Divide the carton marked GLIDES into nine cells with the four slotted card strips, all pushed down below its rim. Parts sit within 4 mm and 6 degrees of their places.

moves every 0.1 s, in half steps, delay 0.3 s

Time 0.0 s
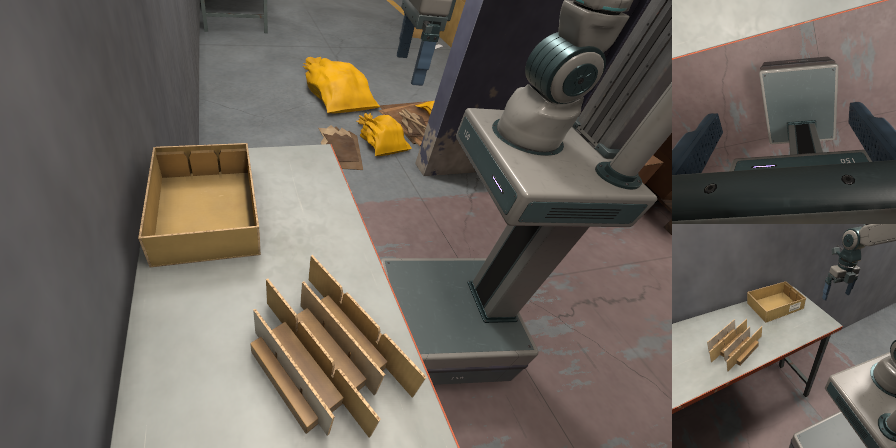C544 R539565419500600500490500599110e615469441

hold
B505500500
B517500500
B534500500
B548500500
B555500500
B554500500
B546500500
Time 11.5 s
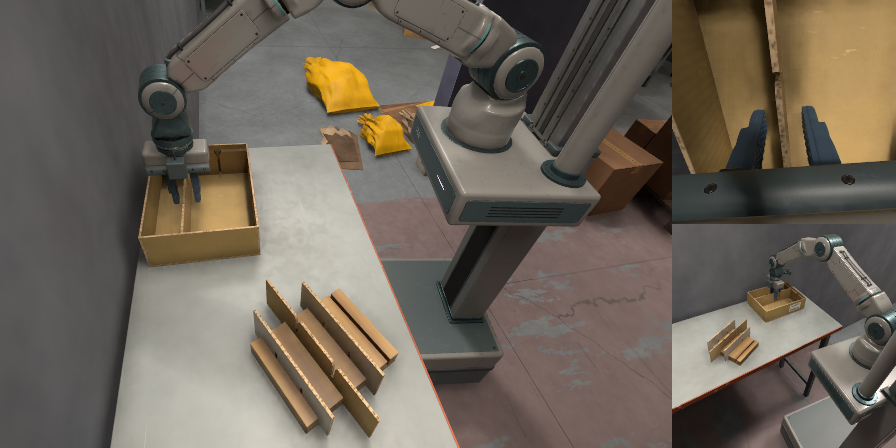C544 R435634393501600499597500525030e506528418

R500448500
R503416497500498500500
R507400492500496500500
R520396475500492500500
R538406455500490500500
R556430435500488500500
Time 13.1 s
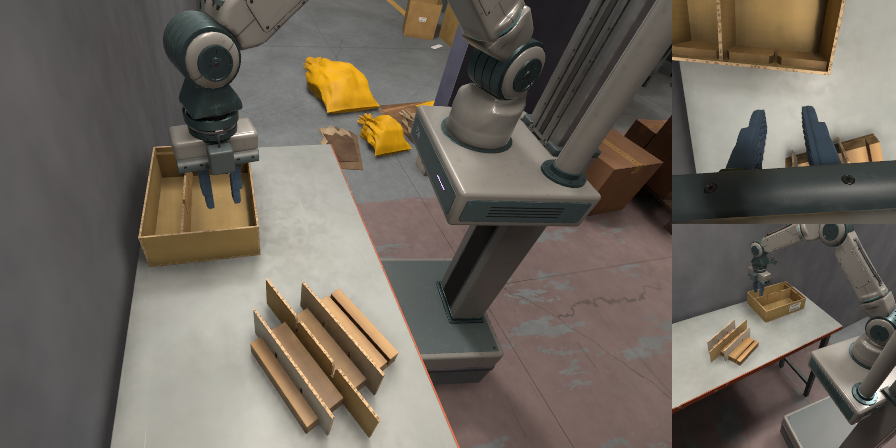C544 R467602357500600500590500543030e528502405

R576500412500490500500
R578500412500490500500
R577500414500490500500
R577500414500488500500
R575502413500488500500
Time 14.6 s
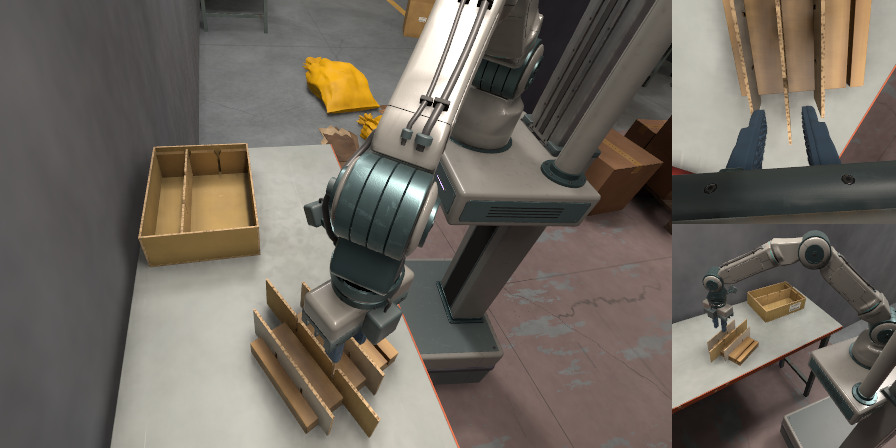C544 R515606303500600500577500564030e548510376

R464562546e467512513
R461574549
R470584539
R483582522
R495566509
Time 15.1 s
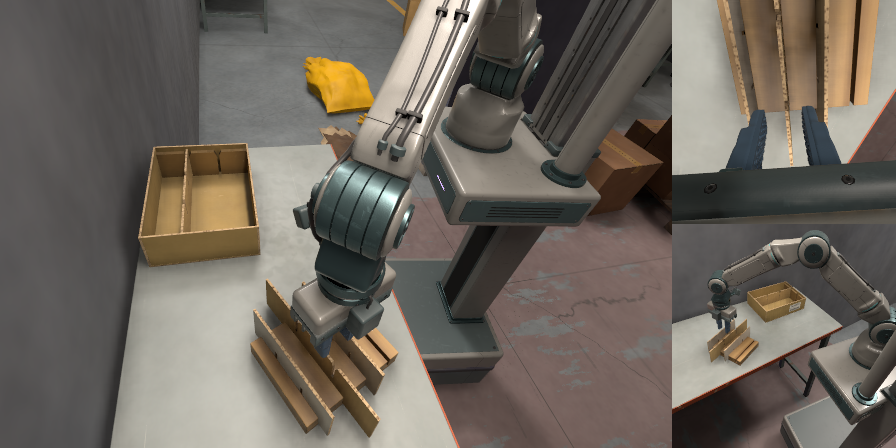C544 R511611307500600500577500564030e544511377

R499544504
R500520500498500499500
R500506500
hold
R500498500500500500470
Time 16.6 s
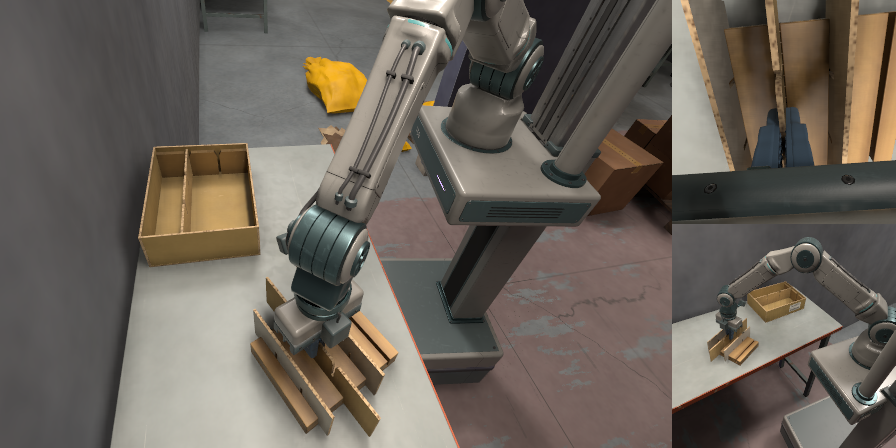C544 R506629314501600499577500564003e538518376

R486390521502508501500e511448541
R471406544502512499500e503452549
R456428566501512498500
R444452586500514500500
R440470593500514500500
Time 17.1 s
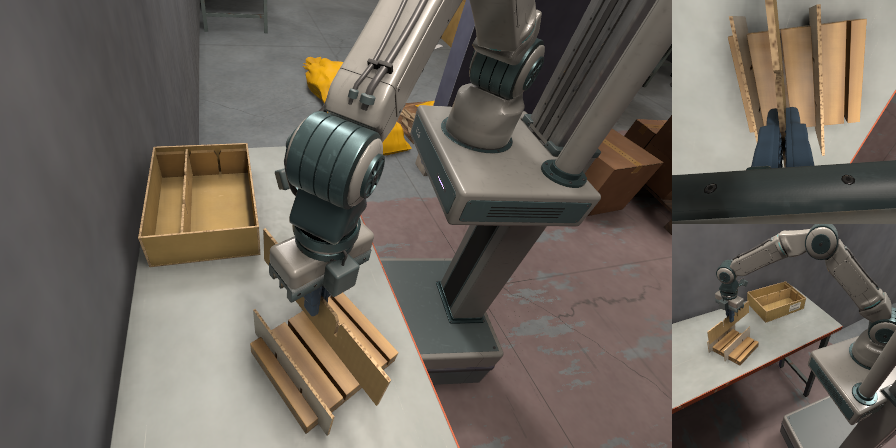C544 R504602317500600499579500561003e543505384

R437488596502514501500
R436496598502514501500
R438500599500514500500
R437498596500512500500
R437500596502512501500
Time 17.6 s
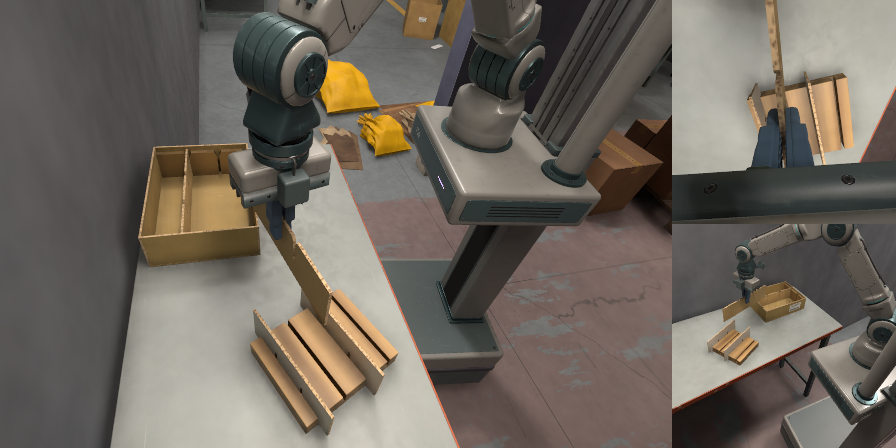C544 R489593340500600500586500551003e541496398

R437500596502514501500
R438500599500514500500
R438500599500512500500
R436500598500512500500
R437502596502514501500e471510544
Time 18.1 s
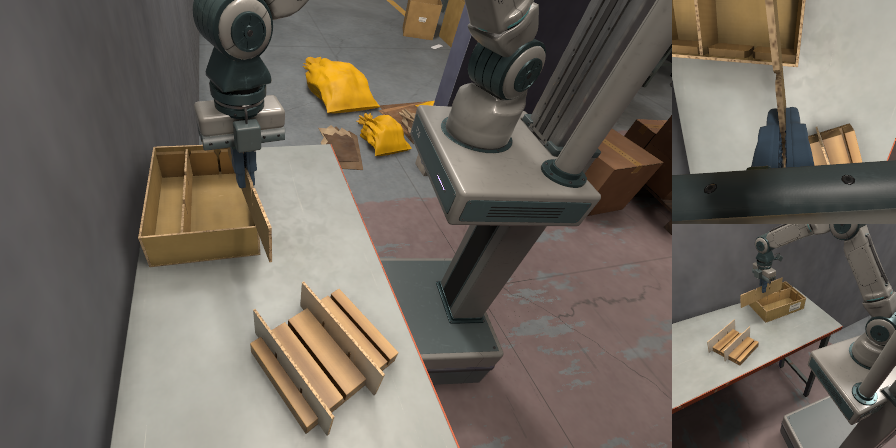C544 R472593365500600500592500540003e536493409

R440506593502514501500e469514541
R446512586500512500500
R459514563499510502500
R476518539
R489512518
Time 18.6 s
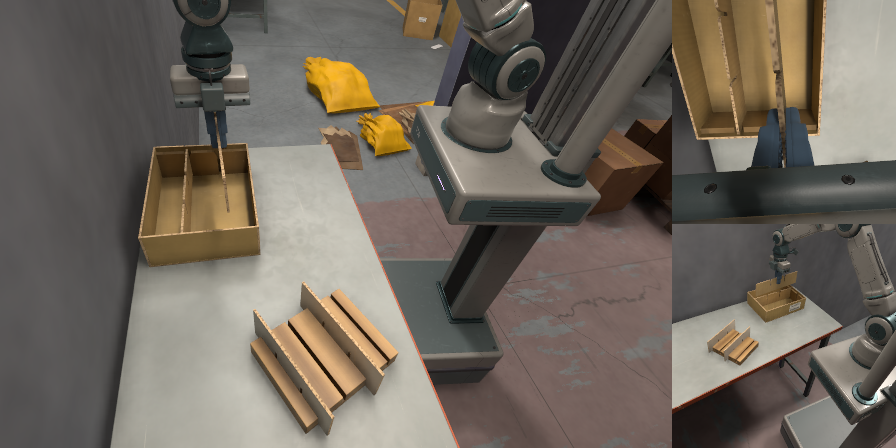C544 R456594390500600500596500529003e529495419

hold
R500498500500502500500
hold
R501500498
hold
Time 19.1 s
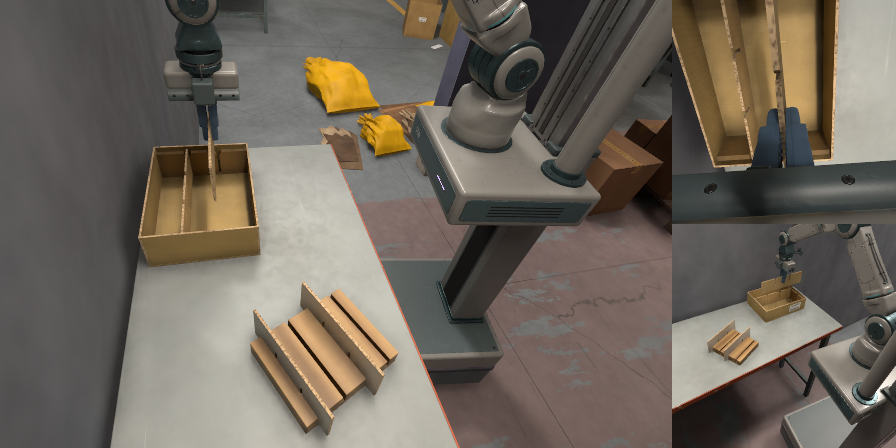C544 R451597397499600500597500526003e525498423

hold
R500518500496500499500
R500540500494500498500
R499558502492500498500
R499562502492500498500
R500554500494500498500
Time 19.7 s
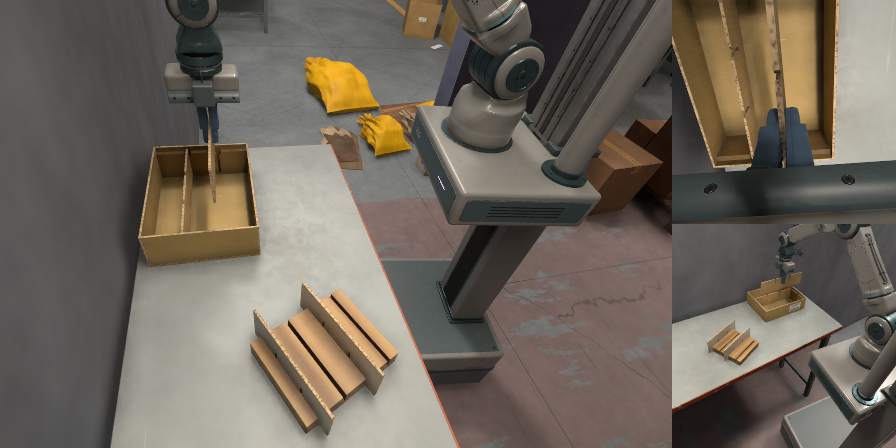C544 R451599397500600499597500525003e525498423

R500540500
R499526504
R498518508
R498522506504500501500
R500530500508500502500
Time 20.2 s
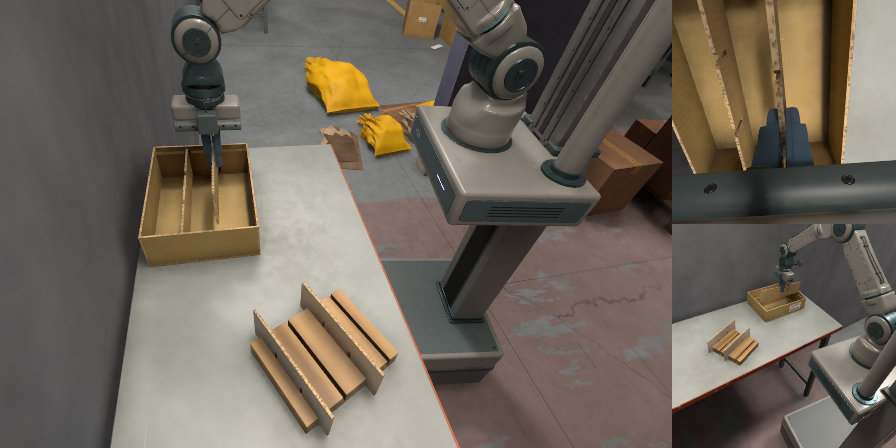C544 R451613397502600494597500525003e519504424

R502540494508500502500
R502548494506500502500
R502554499
R500554500
R500544500
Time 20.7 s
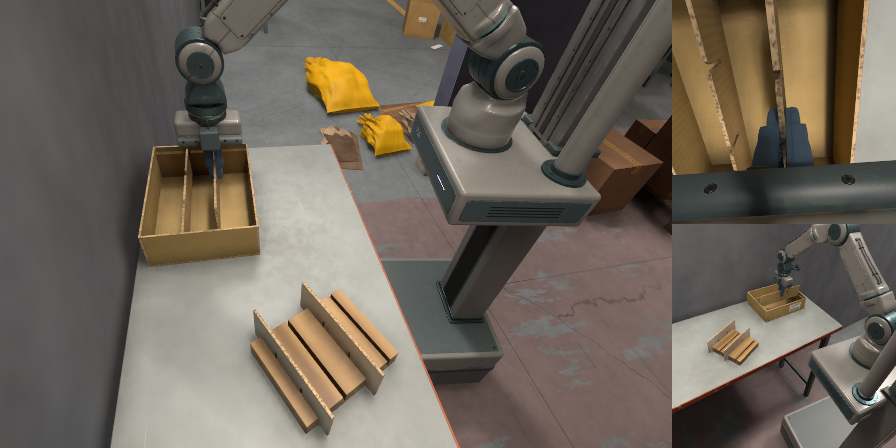C544 R451619397500600498597500525003e517508421

R500532500
R500522500
R500514500500500500527
R500508500
hold
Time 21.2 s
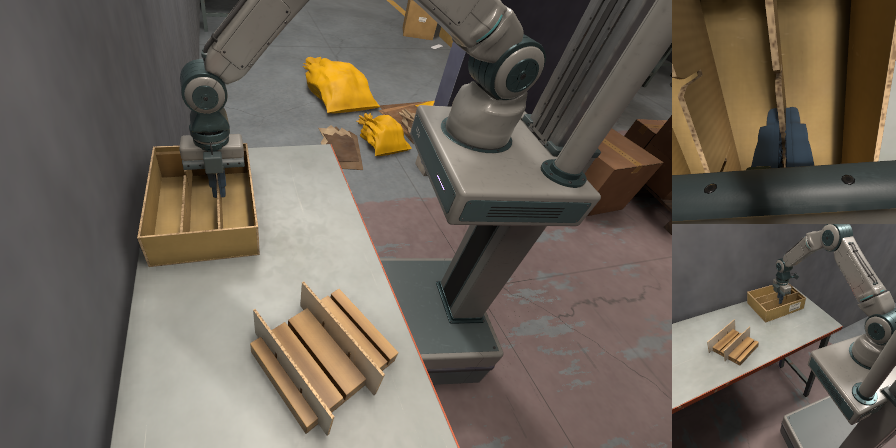C544 R451632397500600499597500525003e513514419

hold
hold
hold
hold
hold
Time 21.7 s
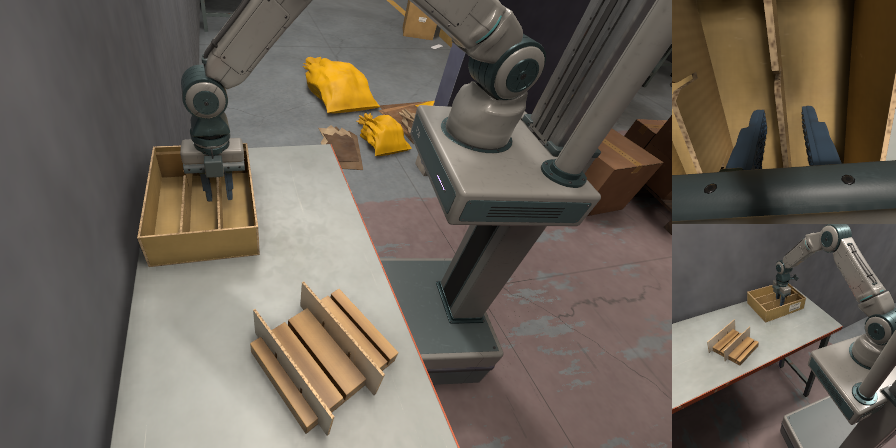C544 R451634397500600499597500525030e512516418

hold
hold
hold
R500476500
R500450500
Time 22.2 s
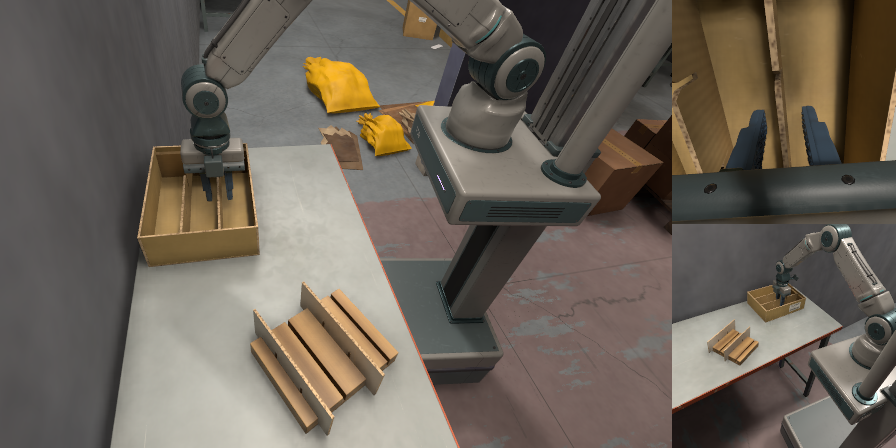C544 R451634397500600499597500525030e512516418

R502422499500498500500
R506406493500496500500
R517400478500494500500e543444508
R533406459500490500500
R548428441500488500500
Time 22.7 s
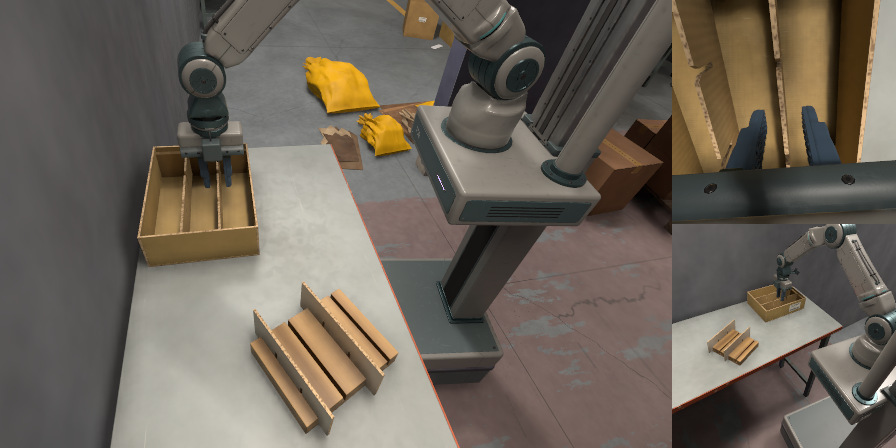C544 R451624397500600500597500525030e515510419

R559450426500488500500
R568474418501488498500
R570486416500488500500
R573496415500490500500
R573498415500490500500
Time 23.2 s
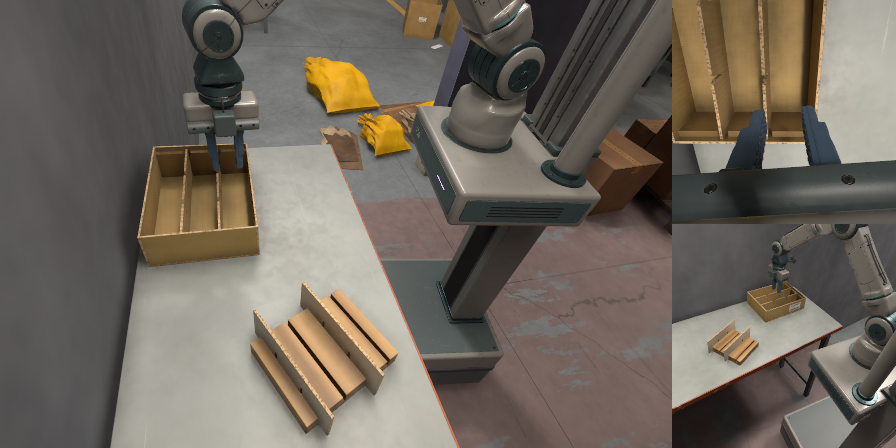C544 R463603383500600499594500534030e528497417

R571502414500488500500
R571500414500488500500
R571500414500488500500
R571500412500490500500
R571500414500490500500
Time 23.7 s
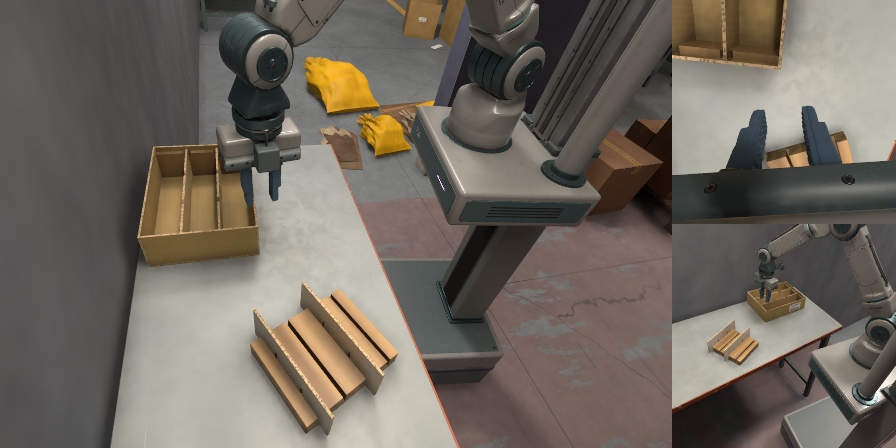C544 R480602363500600500590500543030e537493408

R571500414500490500500e519506464
R571500414500488500500e519510464
R571500414500488500500
R573502415500488500500
R571502414500490500500
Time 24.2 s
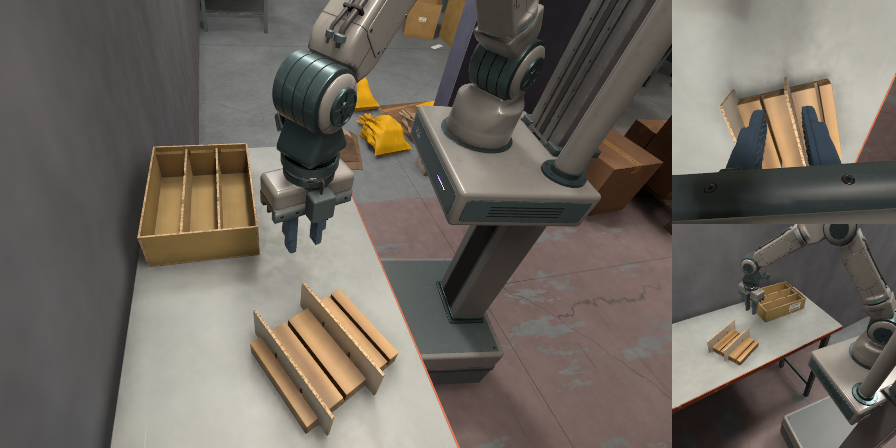C544 R500602338499600500585500552030e544494397

R568506418498490499500
R562510424498490499500
R545514446500490500500
R525518470
R510512488500496500500
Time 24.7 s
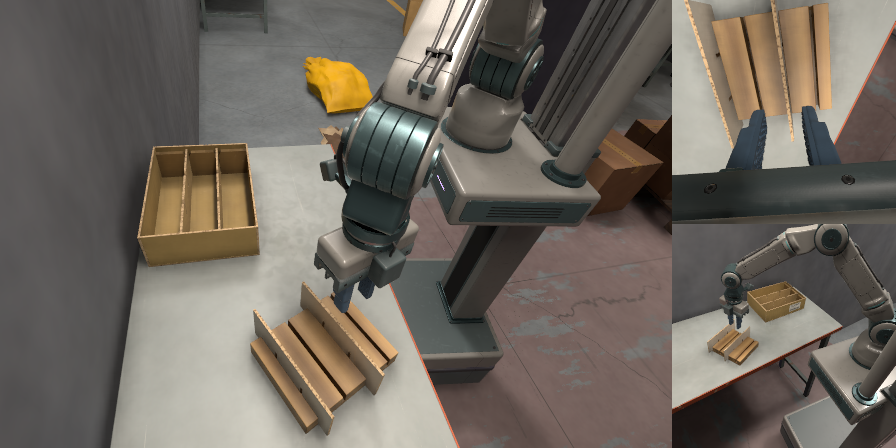C544 R518603316500600500579500561030e550498386

hold
hold
hold
R489518516
R477538531
R462560545499500498500
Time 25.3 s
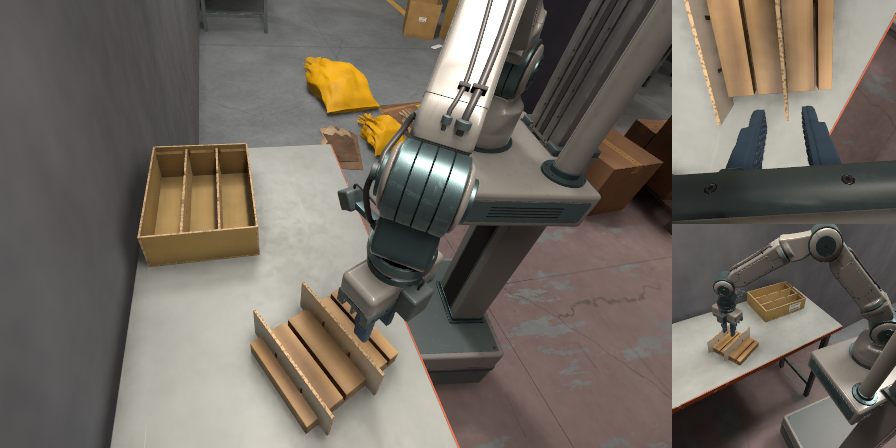C544 R524605310499600500577500564030e552502380

R459574548
R470584539
R483582522
R493566508
R497546503
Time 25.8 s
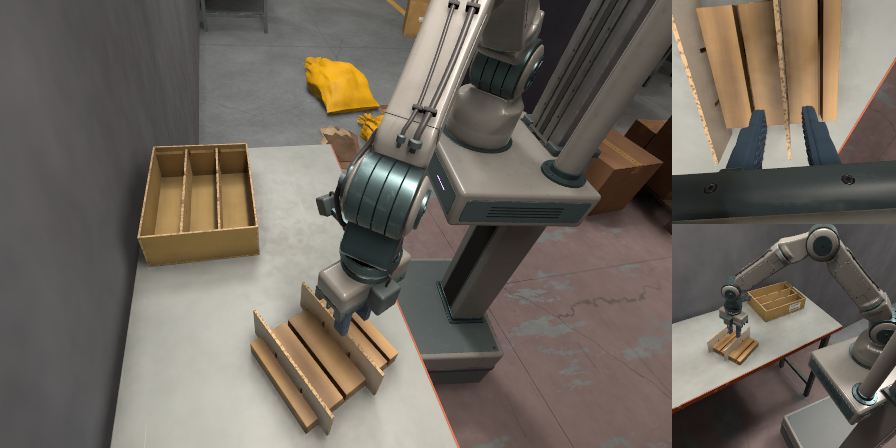C544 R517617318500600500577500564030e546505381

R499522502
hold
hold
R500498500500500500470
hold
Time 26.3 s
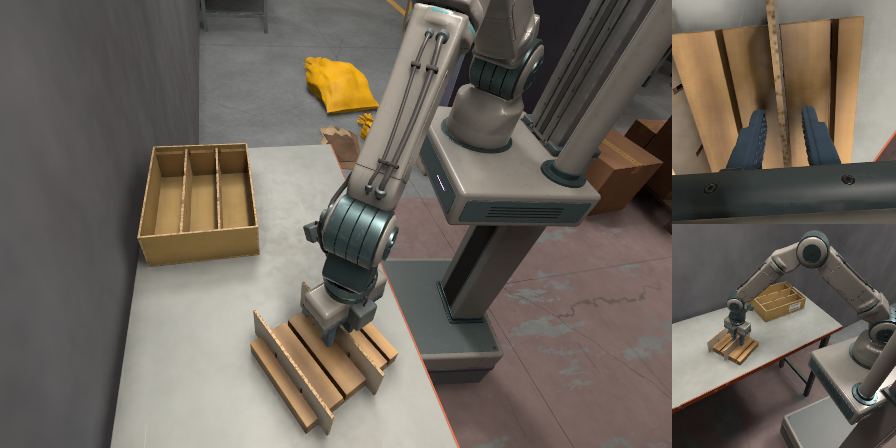C544 R514632321500600500577500564030e542512378

hold
hold
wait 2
R500476500
R500450500e504472522
R500418500
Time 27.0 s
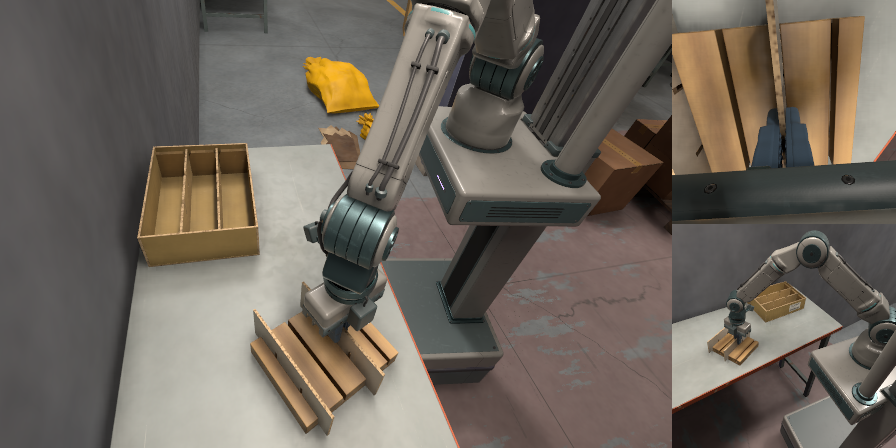C544 R515632321500600500577500564003e542512378

R497402503
R488392511500492500500
R478398527500482500500
R456422552501474498500
R440448570501468498500
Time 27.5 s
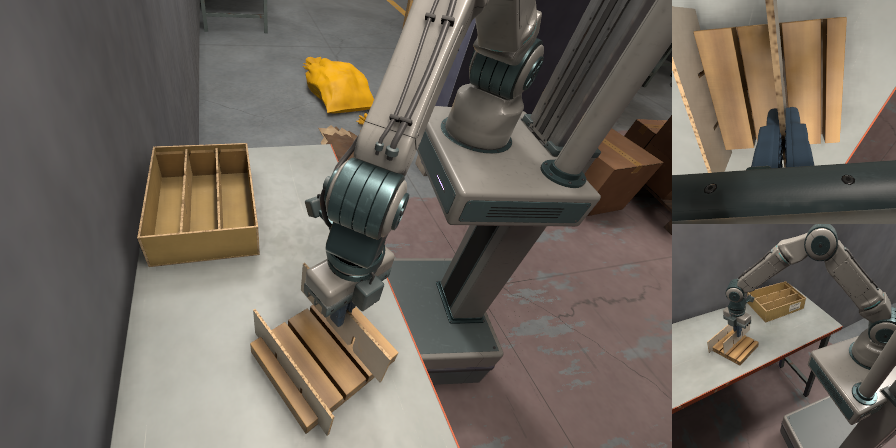C544 R514617321500600499577500564003e545504383

R429470581502468501500
R427484585502468501500
R427494587502470501500
R422498588500470500500
R424500588500470500500
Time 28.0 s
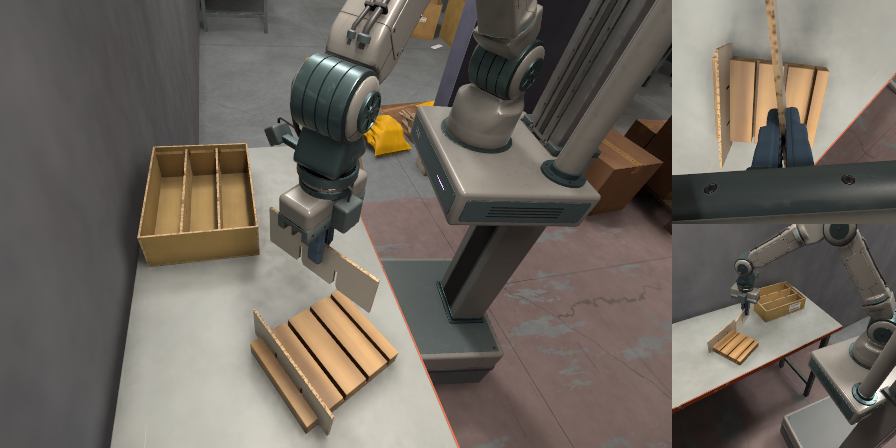C544 R502599335500600499560500580003e543494398

R424500588500470500500e462504553
R425500587502470501500e462508553
R425500587502470501500
R425500585500470500500
R425500587500470500500
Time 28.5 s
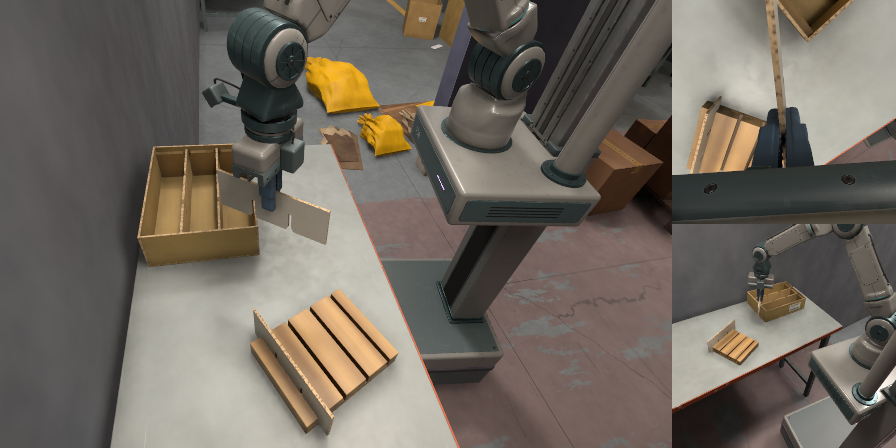C544 R483598358500600500536500593003e535493412

R424500588500470500500
R427500587500470500500
R425502585502468501500
R425506585502468501500
R428512583500470500500
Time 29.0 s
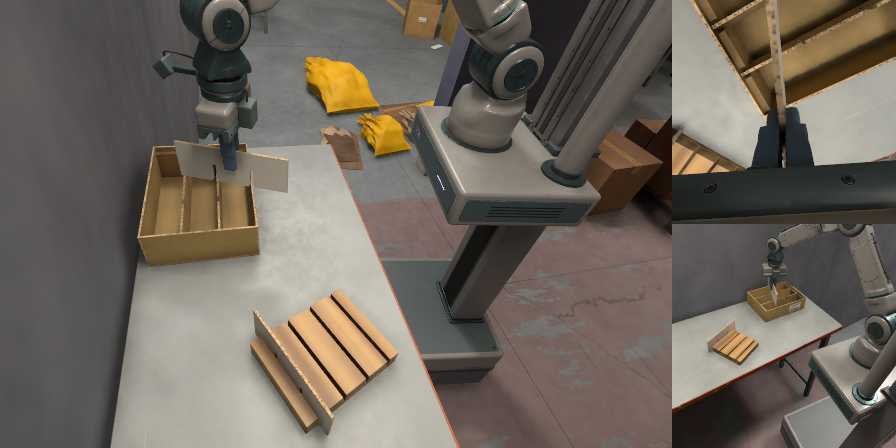C544 R463598380500600500509500600003e526497425

R437518575500472500500
R455524554500478500500
R475526530501486502500
R488516511501492502500
R497506503
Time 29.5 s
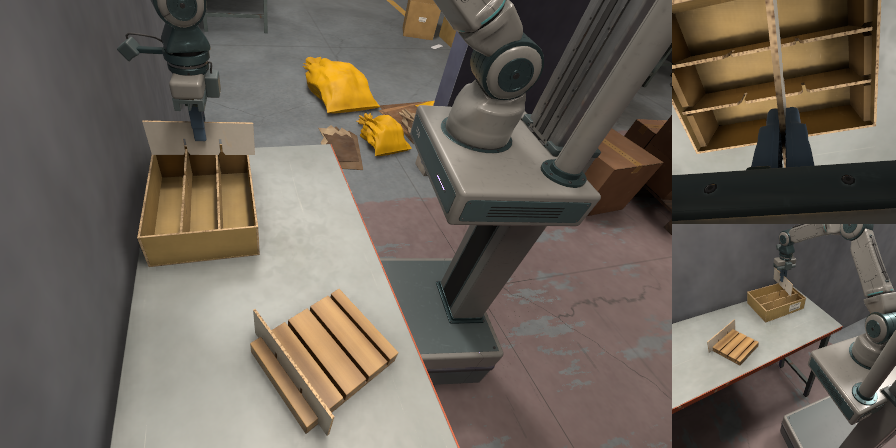C544 R444600402500600500482500598003e516505436

R500500500500500500500
hold
hold
hold
R499520502500500492500
R498540501503502484500
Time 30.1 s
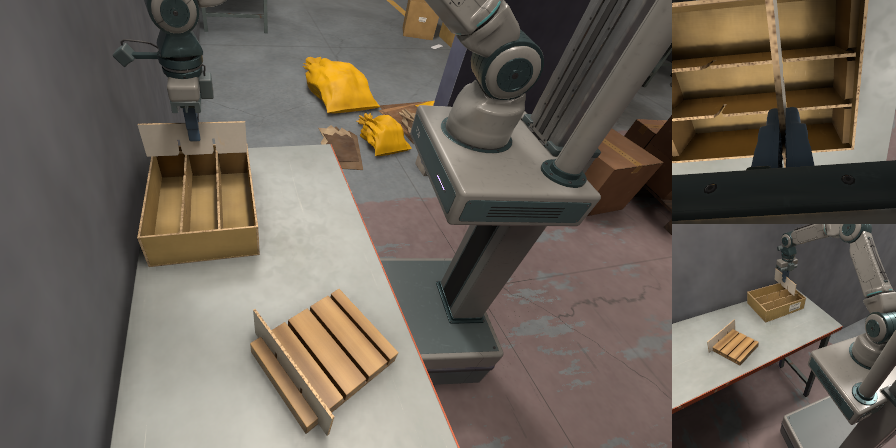C544 R440604406500600501475499597003e514508438

R496546501501502488500
R497536497
R499524498
R494520498
R496524499499500504500
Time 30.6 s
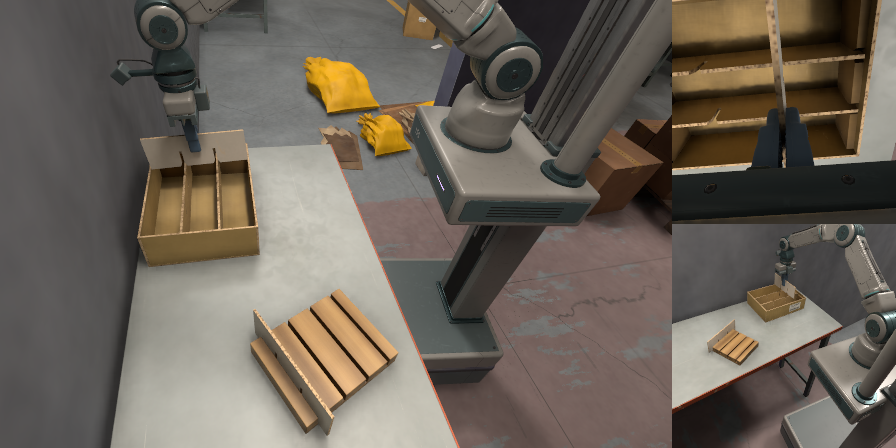C544 R440610406507600502476500597003e510515436

R502530501497500510500
R506538502497500512500
R506548502498500508500
R504554501499500504500
R502554501e484528504
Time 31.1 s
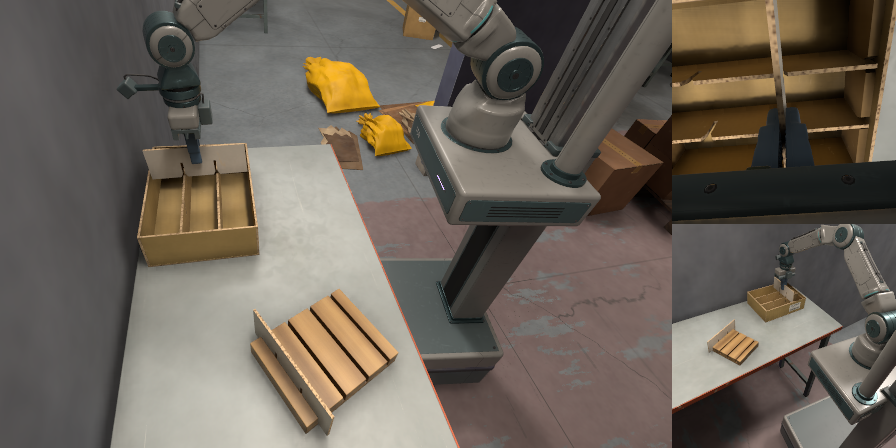C544 R440618406503600500476501597003e508517436

R500542500
R500534500
R500522500
R500516500500500500527
hold
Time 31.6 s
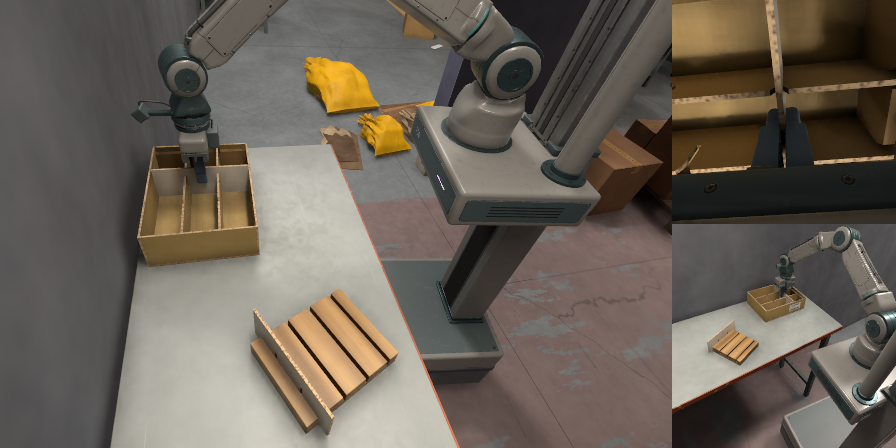C544 R440630406500600499476501597003e506522437

hold
hold
hold
hold
hold
R500476500
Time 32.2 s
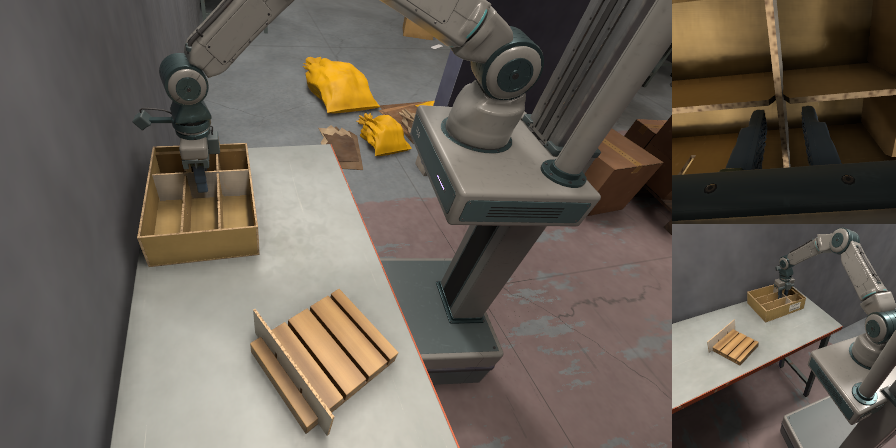C544 R440633406500600499476501597030e505524437

R501450498
R501420496500502500500
R507404492500508500500
R515398475500516500500
R528408452500522500500
R541432429500526500500
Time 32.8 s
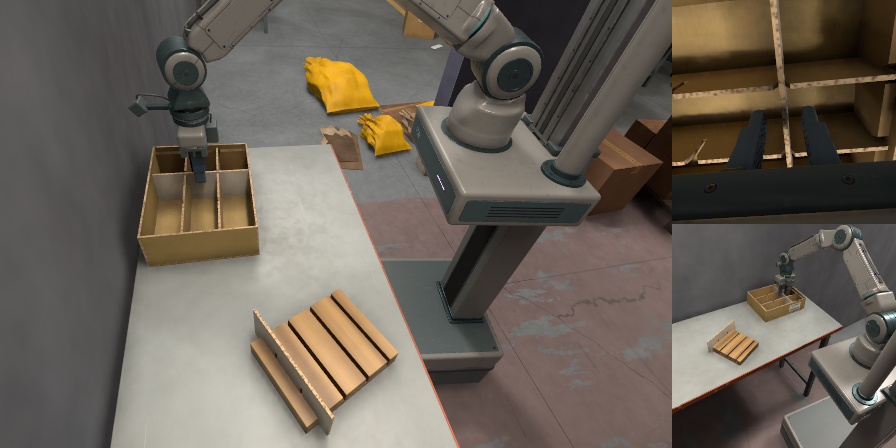C544 R440624405500600499476501597030e508518437

R550454414500528500500
R556474408501528498500
R558488402500528500500
R558498402500526500500e523488450
R559500403500526500500e521494450
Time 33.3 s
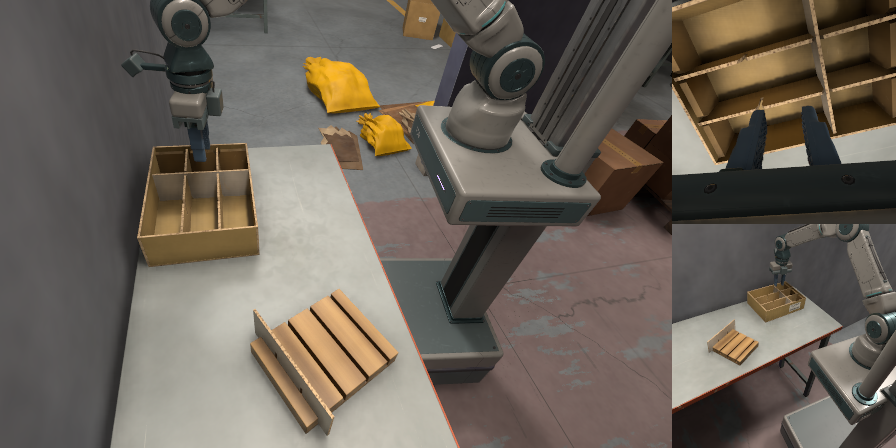C544 R448603392500600499496501600030e517505430

R559500403500526500500
R559500403500526500500
R558500400500526500500
R558500402500526500500
R558500402498524499500
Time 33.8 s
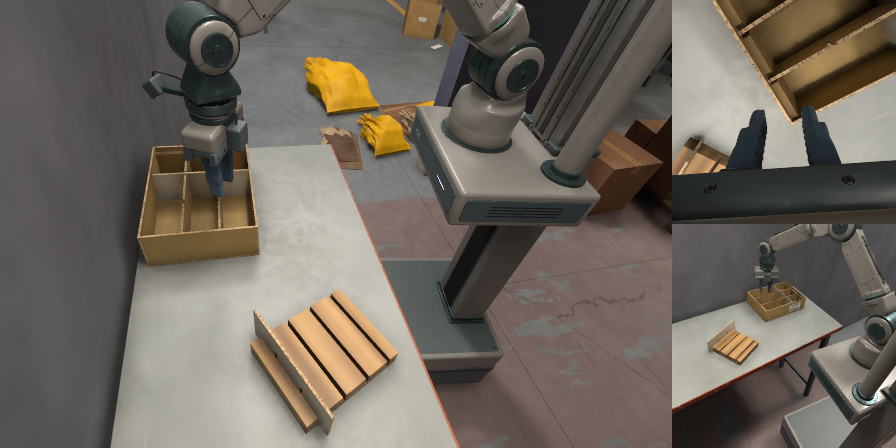C544 R464602366500600500520500598030e524502415

R559500403498524499500
R557500404500526500500
R559500403500526500500
R559500403500526500500
R559500403499526502500
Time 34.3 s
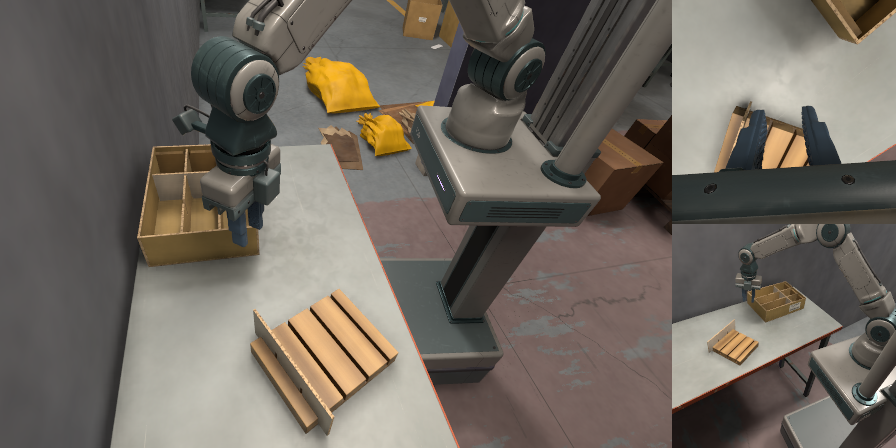C544 R479602341500600500542500591030e531503400

R558502402499526502500e526532441
R558502402500526500500e523538442
R555506405498526499500
R550510414498524499500
R537516438500520500500
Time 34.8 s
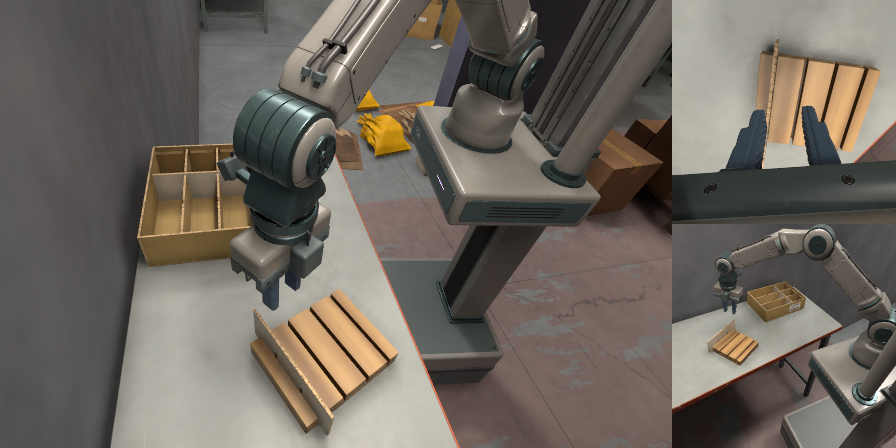C544 R495602315500600500562500578030e538509384

R519518464500514500500
R506512485
hold
hold
hold
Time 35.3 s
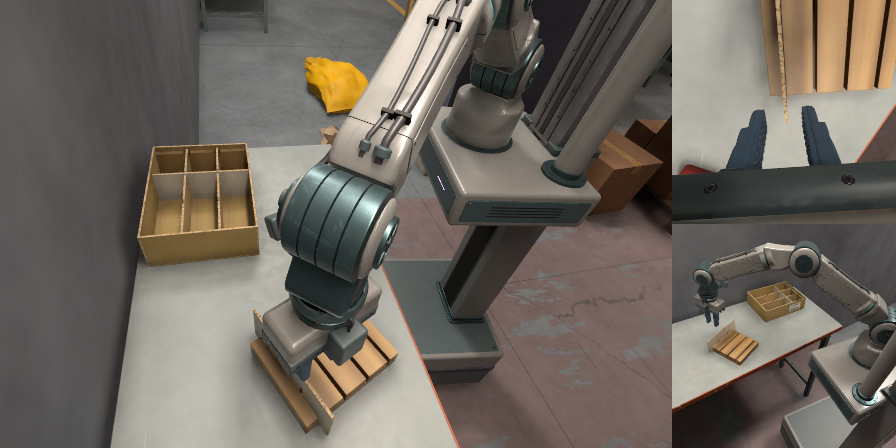C544 R506605297500600501576499565030e544520371

R487518515
R477538529
R464560544
R461574549
R469584541499500498500
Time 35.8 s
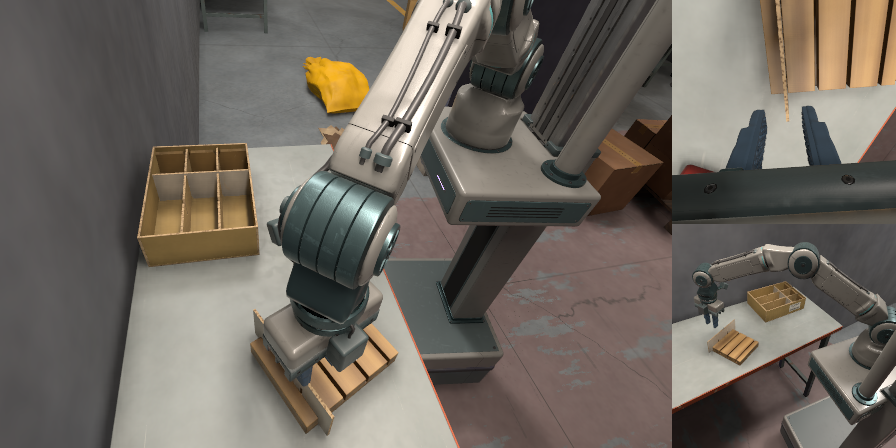C544 R505607297500600500576500564030e543520371

R483582524
R495566509
R499544502
R500520500
hold
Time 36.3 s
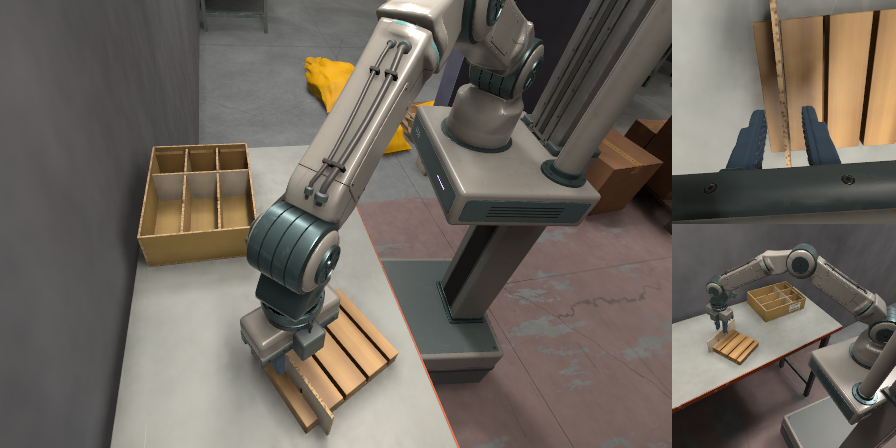C544 R498624306501600500577499564030e536525373

R500500500
R500500500500500500470
hold
hold
hold
